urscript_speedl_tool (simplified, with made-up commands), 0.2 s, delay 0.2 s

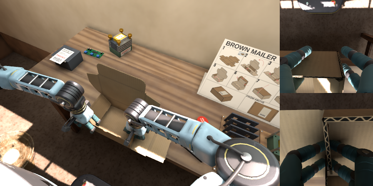R 21 657 262, 2 100 8, -90 -1 43, 0, tips 18 -3 126, 19 11 126, -19 6 125, -19 -7 125. L -192 636 287, 5 100 -2, -89 5 44, 50, tips 18 33 131, 19 -33 131, -19 -35 132, -19 34 131. Base. Camera 1512, 4 81 59, 100 -5 0

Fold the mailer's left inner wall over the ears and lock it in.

right: speedl(in_tool([0.000, 0.000, 0.000, 0.00, 0.00, 0.00]), a=5)
right: rq_move(255)
right: set_thumb([0.000, 0.000, 0.000])
right: set_index([0.000, 0.000, 0.000])
right: set_middle([0.000, 0.000, 0.000])
right: set_ring([0.000, 0.000, 0.000])
left: speedl(in_tool([-0.002, 0.002, -0.001, 0.00, 0.00, 0.00]), a=5)
left: rq_move(141)
left: set_thumb([0.000, 0.000, 0.000])
left: set_index([0.000, 0.000, 0.000])
left: set_middle([0.000, 0.005, 0.001])
left: set_ring([0.000, 0.000, 0.000])
set_base([0.000, 0.000, 0.00])
